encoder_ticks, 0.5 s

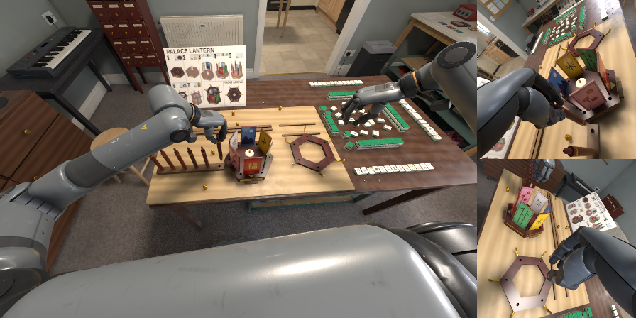R joints -13 76 27 109 107 -80 -45, 452 -442 267, 1 0 -100, 57 82 1, 11, tips 17 33 123, 25 60 125, 6 60 124, -13 40 67. L joints 40 49 -47 126 58 -66 13, 491 11 205, 2 -2 -100, -49 87 -3, 6, tips 17 -36 124, 25 -59 125, 6 -59 125, -13 -42 57. Torso joints 646. Base. Head -8 58. Camera 119 -10 647, 53 -8 -84, -14 -99 0
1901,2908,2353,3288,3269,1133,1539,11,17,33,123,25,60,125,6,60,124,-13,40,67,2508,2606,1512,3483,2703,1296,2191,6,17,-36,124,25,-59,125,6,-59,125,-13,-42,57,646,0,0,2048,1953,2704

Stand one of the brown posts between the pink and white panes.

1901,2908,2354,3289,3269,1133,1539,10,17,33,123,24,60,125,6,60,124,-13,40,67,2531,2554,1480,3458,2654,1293,2224,0,20,-56,116,24,-48,121,6,-49,120,-13,-41,57,646,0,0,2048,1953,2704
